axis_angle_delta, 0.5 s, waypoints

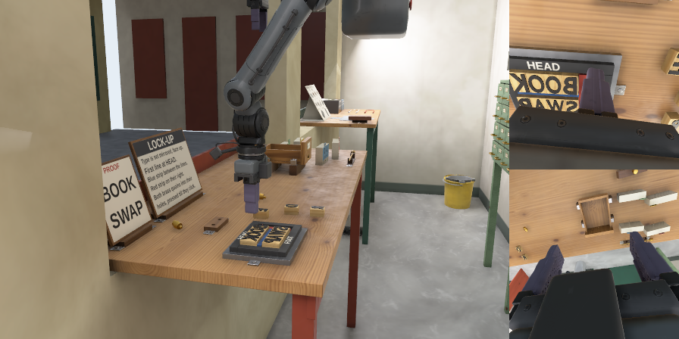R 446 -294 550, 0 0 -100, 0 -100 0, 94. L 249 462 67, 0 0 -100, -11 -99 0, 0. Base. Camera -73 1505 395, 28 -94 -21, -96 -29 -1

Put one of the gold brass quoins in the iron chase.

right position: 0.0 0.0 0.0
left position: 13.8 1.2 -0.6; rotation: -0.01 0.00 -1.00 15.6; gripper: 3.0
base: 0.0 0.0 0.0
